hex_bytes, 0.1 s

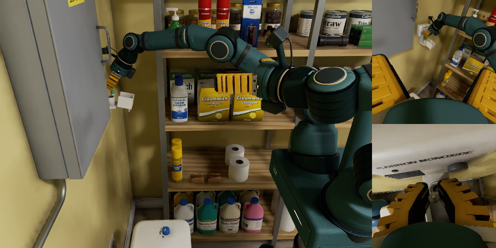R -301 403 1097, -57 82 -1, -2 0 100, 12. L 108 187 572, -59 8 81, 80 -7 59, 87. Camera 1546, 0 47 88, 100 0 0

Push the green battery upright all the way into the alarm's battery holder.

800800800800800800E43800800800800800800009
